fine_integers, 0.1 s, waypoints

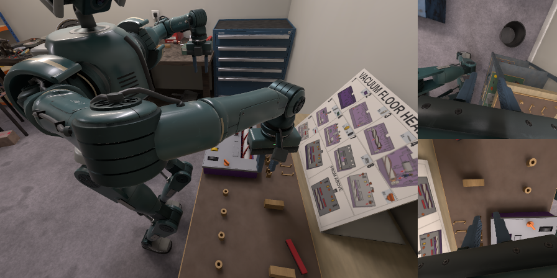R 524 -182 108, -1 0 -100, -98 -19 1, 24. L 260 346 165, 0 1 -100, 100 0 0, 40. Base. Camera 430 -528 507, -13 74 -66, 99 14 -4
52423,-18162,10768,24202,-20005,-97,2424,26007,34635,16486,-22225,-22119,-73,3985,0,0,0

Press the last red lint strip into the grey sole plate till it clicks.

55621,-26809,10768,24917,-19076,-83,2424,26100,34589,16518,-22179,-22191,-27,3986,14,-8,0
